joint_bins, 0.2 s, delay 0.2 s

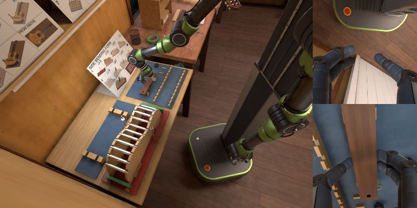R joints 24 29 35 6 -101 9, 492 -390 860, 4 -2 -100, 84 -55 4, 37, tips 0 -28 145, 12 27 147, -12 26 147. L joints -3 -17 40 2 -63 1, 34 220 661, 0 0 -100, -100 0 0, 34, tips 0 26 146, 12 -25 147, -12 -25 147. Torso joints 841. Base. Camera 483 480 1846, -1 -56 -83, -98 17 -10

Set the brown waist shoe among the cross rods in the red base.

128 121 147 128 116 129 39 128 128 129 128 128 128 128 127 128 129 128 128 128 128 128 69 128 128 128 128 128 128 128 128 128 128 128 128 128
